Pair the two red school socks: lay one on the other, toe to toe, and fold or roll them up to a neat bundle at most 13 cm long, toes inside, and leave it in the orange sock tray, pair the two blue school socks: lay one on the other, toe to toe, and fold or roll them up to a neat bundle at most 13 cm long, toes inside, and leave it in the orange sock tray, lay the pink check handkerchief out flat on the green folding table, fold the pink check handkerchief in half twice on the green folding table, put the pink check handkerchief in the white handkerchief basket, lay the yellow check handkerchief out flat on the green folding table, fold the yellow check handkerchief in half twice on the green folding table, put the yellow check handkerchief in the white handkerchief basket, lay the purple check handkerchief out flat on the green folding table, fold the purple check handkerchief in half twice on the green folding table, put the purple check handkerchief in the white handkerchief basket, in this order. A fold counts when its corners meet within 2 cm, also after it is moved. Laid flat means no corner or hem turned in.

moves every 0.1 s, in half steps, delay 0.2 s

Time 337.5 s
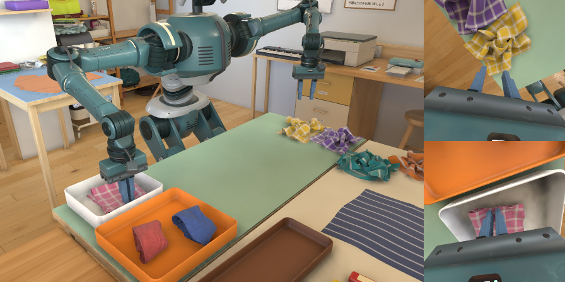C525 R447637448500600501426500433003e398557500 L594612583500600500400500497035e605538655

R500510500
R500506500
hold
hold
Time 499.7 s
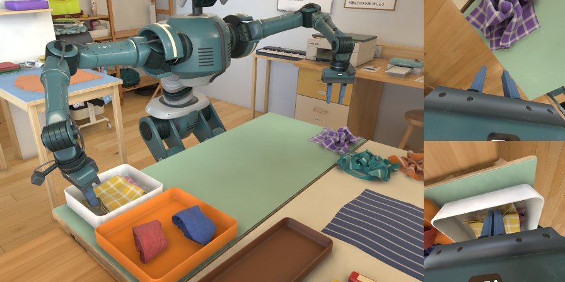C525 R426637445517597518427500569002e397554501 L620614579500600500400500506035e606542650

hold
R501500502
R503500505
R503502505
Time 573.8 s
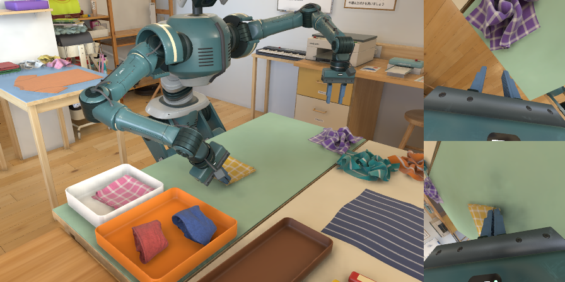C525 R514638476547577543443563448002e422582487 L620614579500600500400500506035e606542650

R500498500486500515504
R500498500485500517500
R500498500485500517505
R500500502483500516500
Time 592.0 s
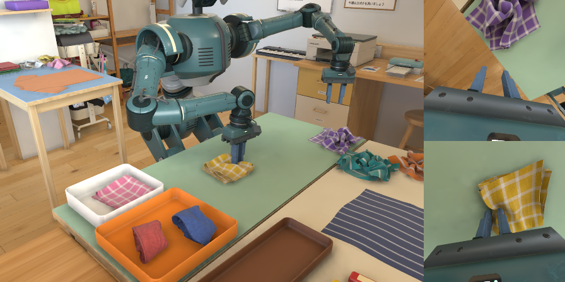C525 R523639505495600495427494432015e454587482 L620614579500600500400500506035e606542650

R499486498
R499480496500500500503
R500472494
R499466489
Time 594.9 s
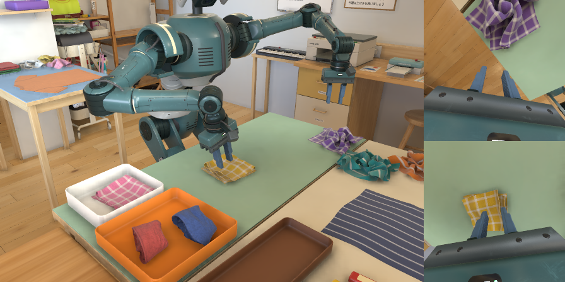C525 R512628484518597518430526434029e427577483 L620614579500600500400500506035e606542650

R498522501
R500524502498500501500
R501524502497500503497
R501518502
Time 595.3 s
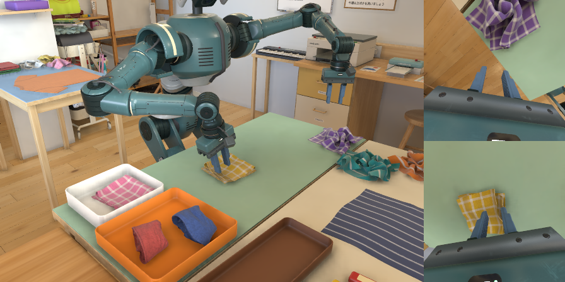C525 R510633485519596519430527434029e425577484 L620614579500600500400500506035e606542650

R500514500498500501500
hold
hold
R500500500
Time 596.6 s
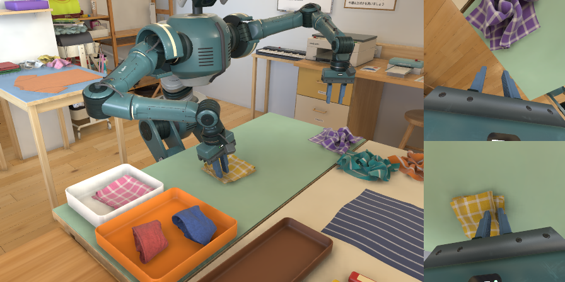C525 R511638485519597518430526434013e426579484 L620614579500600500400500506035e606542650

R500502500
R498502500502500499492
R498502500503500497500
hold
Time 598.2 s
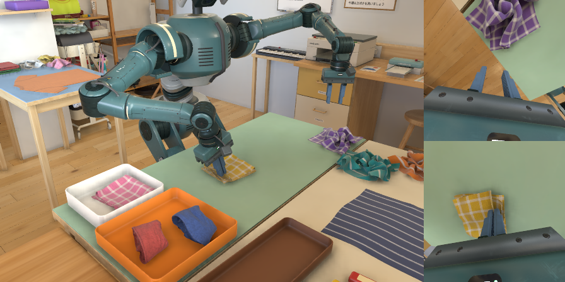C525 R510637486524594523431533435002e423578485 L620614579500600500400500506035e606542650

R496492501506504491500
R496496501506504491500
R495498503508506494500
R493496502508506494500
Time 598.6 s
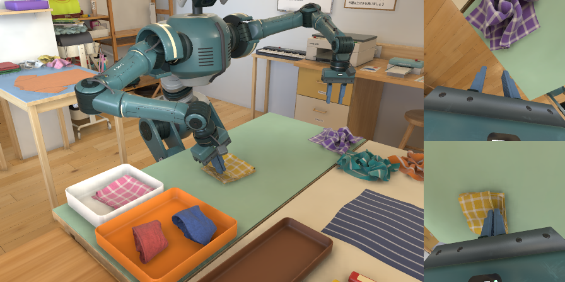C525 R510635486529592526432539438002e420576486 L620614579500600500400500506035e606542650

R494496500506506491500
R492498500506506491500
R491500502506506491500
R492500500506506493500
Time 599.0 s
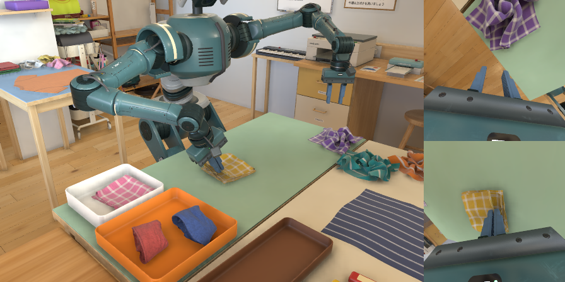C525 R508634486536589530432547444002e416574488 L620614579500600500400500506035e606542650

R492502500506506493500
R492504500506506491500
R492508500506506491500
R492508498506506493500
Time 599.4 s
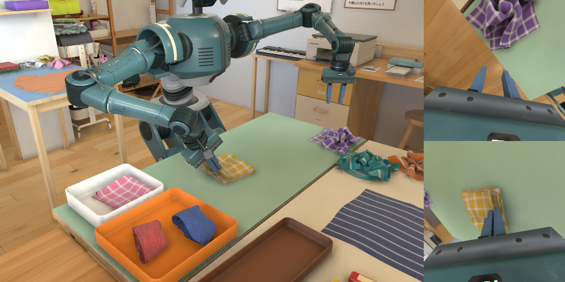C525 R506634486542585532432553449002e413572489 L620614579500600500400500506035e606542650

R492508498506506493500
R495508497503504495500
R495508497501502496500
R496508499501502496500
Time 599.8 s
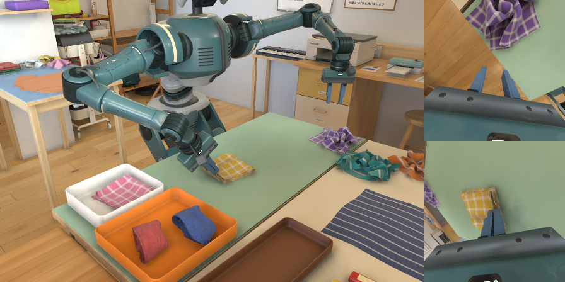C525 R505636486548581534433558454002e410570491 L620614579500600500400500506035e606542650

hold
hold
hold
R502498500502500500510
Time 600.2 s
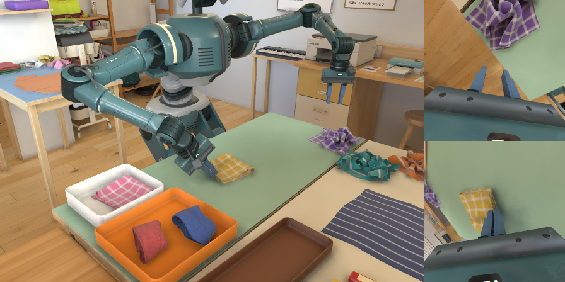C525 R504638486551579534434561456002e409569491 L620614579500600500400500506035e606542650

R502498500502500500508
R502498499
R502498499500500500503
R502498500
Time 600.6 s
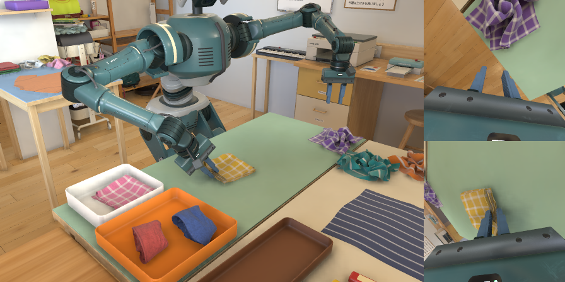C525 R504637486551579535434561457011e409569491 L620614579500600500400500506035e606542650

R500498500
R495498495
R490496491500500500504
R488496491
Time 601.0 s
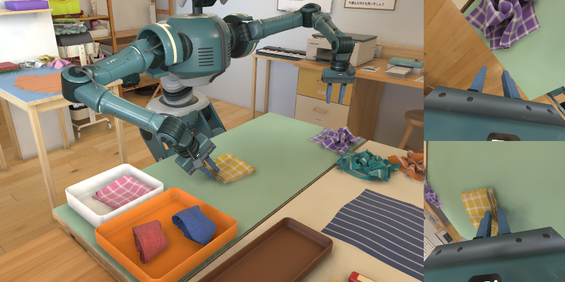C525 R504637486551579535434561457014e409569491 L620614579500600500400500506035e606542650

R490494491498498501500
R492492492497496503500
R495490495497494505503
R497488497497494505500
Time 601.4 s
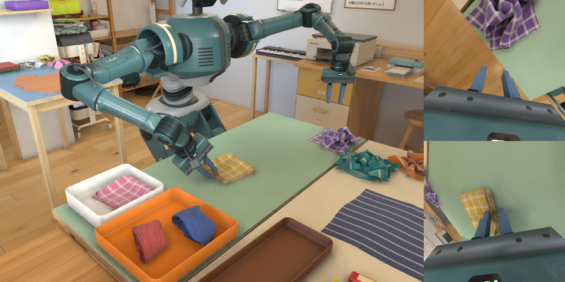C525 R502636484550579534434561456018e409568492 L620614579500600500400500506035e606542650

R496486499495494505500
R496484499494494507500
R496482499496494507503
R499484498
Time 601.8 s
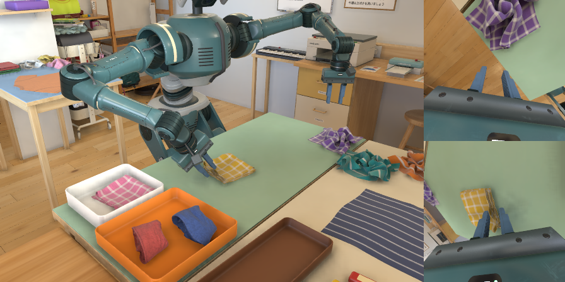C525 R501634483546582534434558452021e409568491 L620614579500600500400500506035e606542650

R500488500498496501500
R500492500
hold
hold
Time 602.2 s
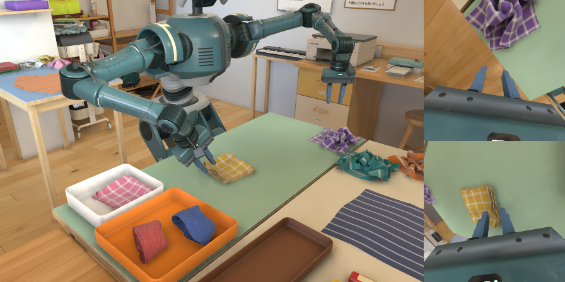C525 R501630483542585533434553447024e409567491 L620614579500600500400500506035e606542650

hold
R500498502498496501500
R499498504495492503500
R500496506495488503500
R502494507493486502503
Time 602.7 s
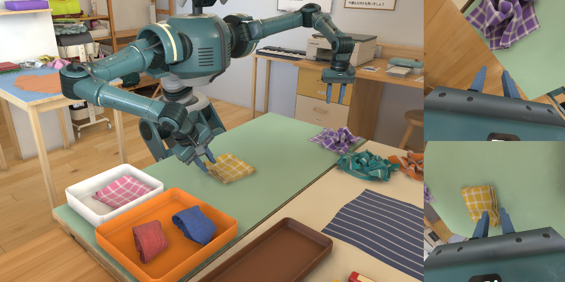C525 R501629483540585533435552445024e409567491 L620614579500600500400500506035e606542650

R502494509491484502500
R502494509489482501500
R501494511487478503500
R501494511487476503504
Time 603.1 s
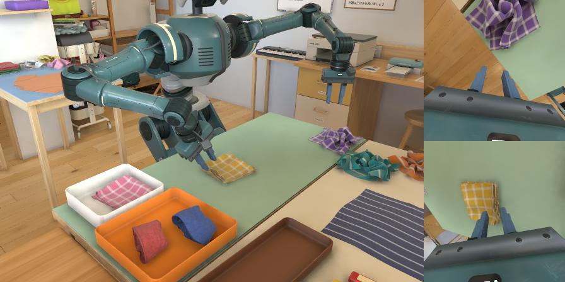C525 R501628484536588532439548437027e411568490 L620614579500600500400500506035e606542650

R501494513487474503500
R501494513485472502500
R501496513484472504500
R501496513484474504504
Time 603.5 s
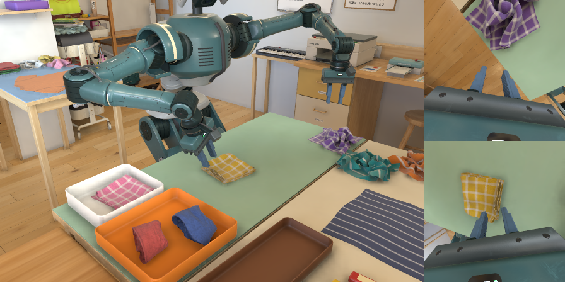C525 R501627487528592528453539420031e412570489 L620614579500600500400500506035e606542650

R503496513484472504500
R501498513484472504500
R501500513485472502500
R501500513485472502503e514502493
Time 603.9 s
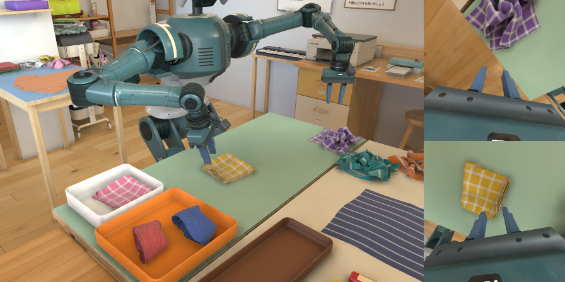C525 R501626489520596522470527408035e415572488 L620614579500600500400500506035e606542650

R503500513487472503500e517502492
R502500515489472503500
R502502515491470502500
R502504515491470502503
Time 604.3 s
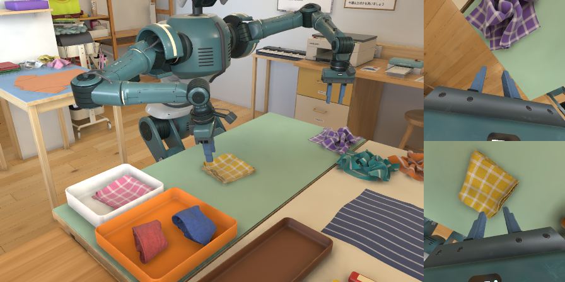C525 R502626492514598515487517402038e418573486 L620614579500600500400500506035e606542650

R502504517491470502500
R501504519491470502500
R501506519491470502500
R504508517491470502500
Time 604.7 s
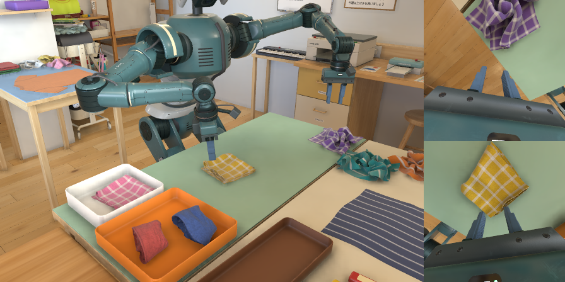C525 R502627496509599510513509401041e421574485 L620614579500600500400500506035e606542650

R504508516491470502500
R502508515491470502503
R502510515489470501500
R502512515489470501500
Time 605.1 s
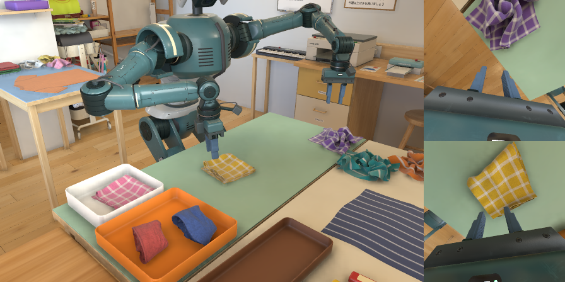C525 R503628499506600505535503406042e425577484 L620614579500600500400500506035e606542650

R503514513491472502500
R504514509493474502500
R504514507493476502500
R505516505494480500500
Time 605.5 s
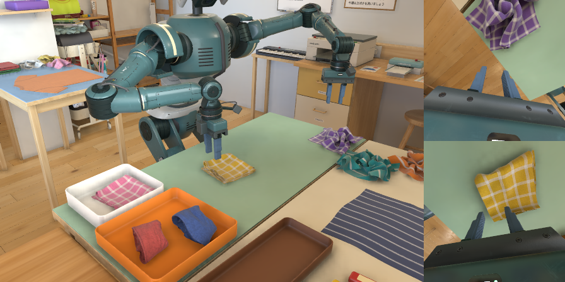C525 R503631502504600499552497415044e428579484 L620614579500600500400500506035e606542650

R503524503496488501500
R501534502
R501536502
R501532502
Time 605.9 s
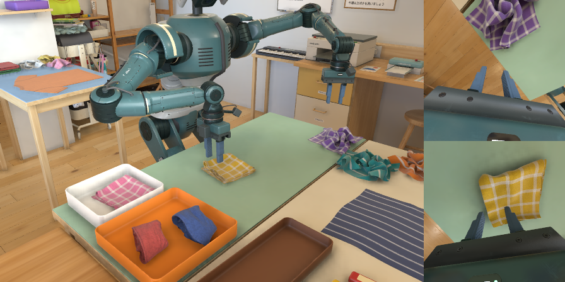C525 R504635503504600495564494423044e430582484 L620614579500600500400500506035e606542650

R500518500
hold
hold
R500506500504500501500
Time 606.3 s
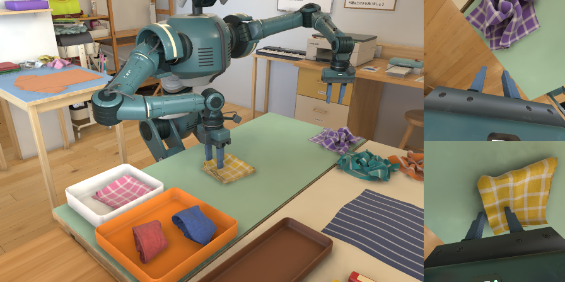C525 R505640504504600495564494423044e431584484 L620614579500600500400500506035e606542650

R500506500505500503497
R500506498
R503508497501500502493
R503508497
R502508499502500500494
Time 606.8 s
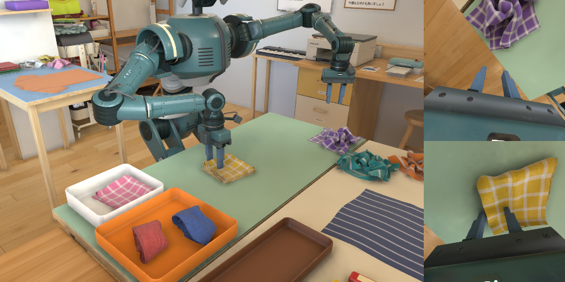C525 R505640503503600496564495423042e431584484 L620614579500600500400500506035e606542650

R503508497
R502508499503500503495
R503508497
R502508499502500500495
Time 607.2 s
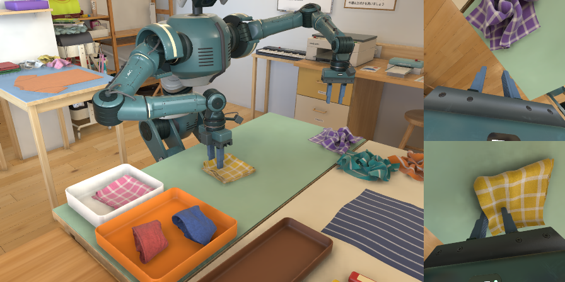C525 R505640502503600496564495423031e431584484 L620614579500600500400500506035e606542650

R503508497
R500508498
hold
hold
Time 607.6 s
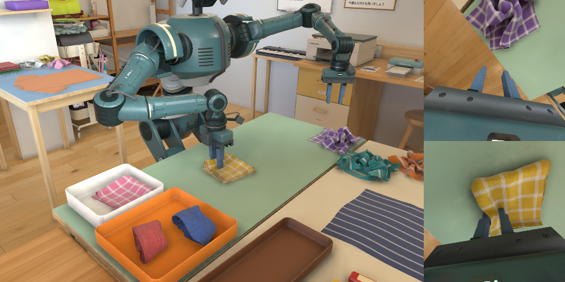C525 R506640502503600496564495423021e432584484 L620614579500600500400500506035e606542650

R503508497502502500494
R505506495502502500490
R503506497501500502494
R503506495501500502494
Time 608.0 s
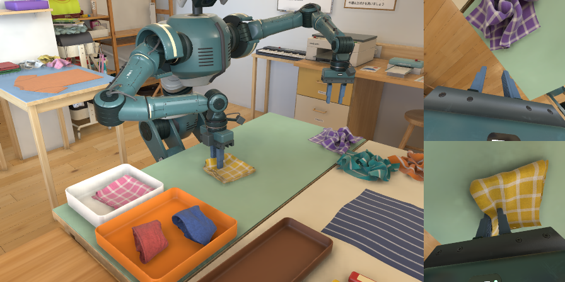C525 R507640501503600497563495423013e432584484 L620614579500600500400500506035e606542650

R503506495502500500494
R503506495
hold
hold
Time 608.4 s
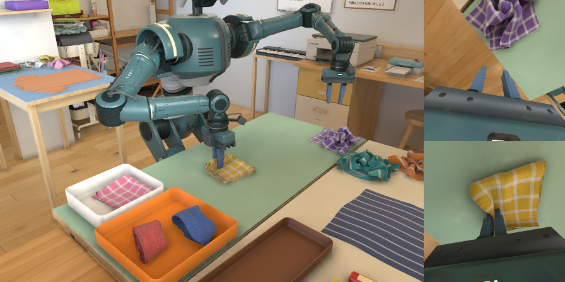C525 R508640500502600497564496423005e433584484 L620614579500600500400500506035e606542650

R500506498500500500490
hold
hold
hold
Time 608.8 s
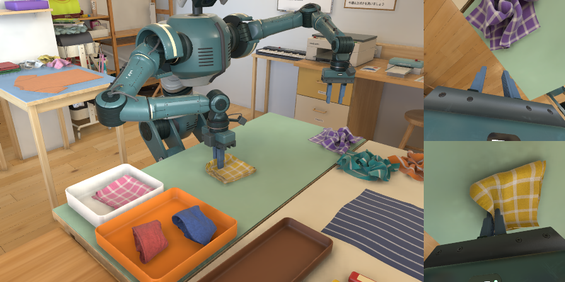C525 R508640500503600497564496423004e433584484 L620614579500600500400500506035e606542650

hold
R500502498
R500498498
R500490498
R500484498
R503482497
R503482497
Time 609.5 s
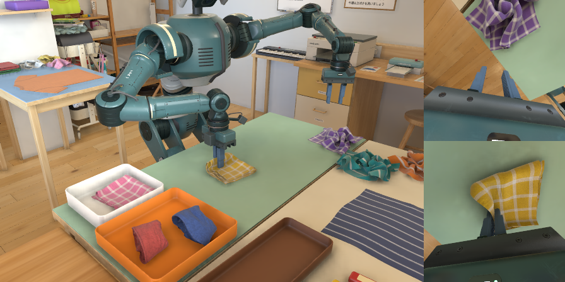C525 R508639500502600497564496423004e433584483 L620614579500600500400500506035e606542650

R502482499
R500482498
R500486498
R502490500
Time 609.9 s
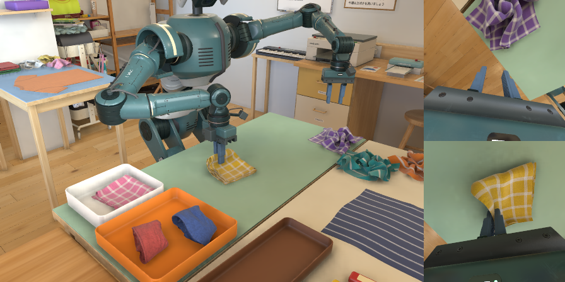C525 R508635499502600497564496423004e434583483 L620614579500600500400500506035e606542650

R502494500
hold
hold
hold
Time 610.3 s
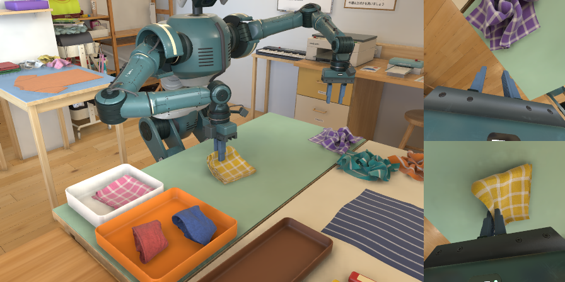C525 R509633499502600497564496423004e434582483 L620614579500600500400500506035e606542650

R503492497
R505484495502502500500
R508478494
R508474492501502502500
R509472490
R509468490501502502500
